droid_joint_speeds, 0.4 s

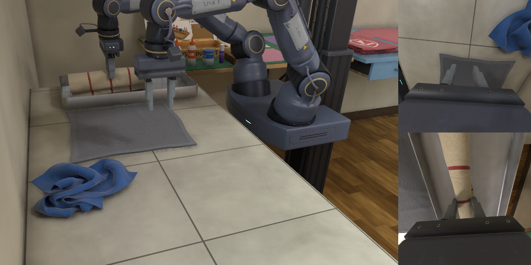R joints -6 55 21 47 -41 90 -157, 624 -134 88, 0 -9 -100, 1 -100 9, 33. L joints -10 39 -24 56 -5 84 -99, 577 306 137, 0 0 -100, 100 0 0, 40. Torso joints 386. Base. Camera 812 1124 480, -34 -83 -44, -93 37 3

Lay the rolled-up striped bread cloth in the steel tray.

[0.14, -0.05, -0.01, 0.10, 0.00, -0.09, -0.09, 0.73, 0.00, 0.00, 0.00, 0.00, 0.00, 0.00, 0.00, 0.64, 0.000, 0.000, 0.000, 0.000]
